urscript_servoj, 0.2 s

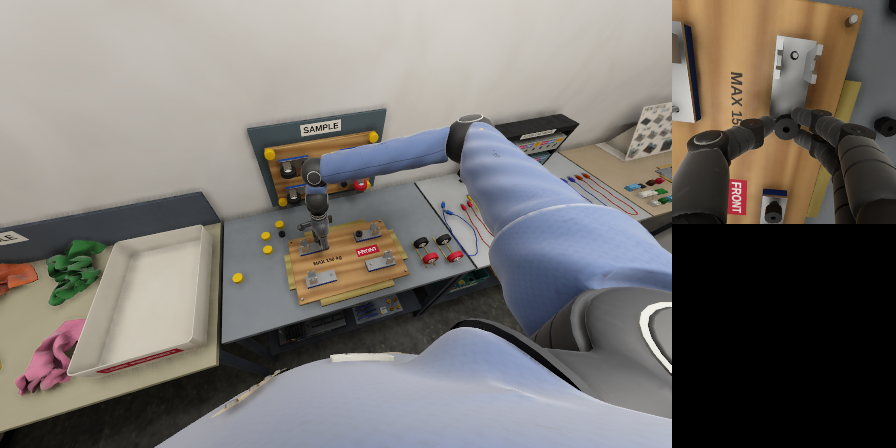R joints 77 28 -103 105 -75 -17 159, 654 -73 62, 1 0 -100, 99 12 1, 20, tips 0 -22 177, 15 18 178, -15 23 178. Torso joints 858. Camera 130 -21 866, 60 -13 -79, -22 -98 0
servoj([1.3438, 0.4963, -1.7945, 1.8321, -1.3038, -0.2895, 2.7699])
rq_move(221)
set_thumb([0.000, -0.022, 0.177])
set_index([0.015, 0.018, 0.178])
set_middle([-0.015, 0.023, 0.178])
set_torso([0.858])

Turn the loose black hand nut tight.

servoj([1.3690, 0.4950, -1.8246, 1.8400, -1.2807, -0.2745, 2.5859])
rq_move(212)
set_thumb([0.000, -0.024, 0.177])
set_index([0.015, 0.021, 0.178])
set_middle([-0.015, 0.026, 0.178])
set_torso([0.857])
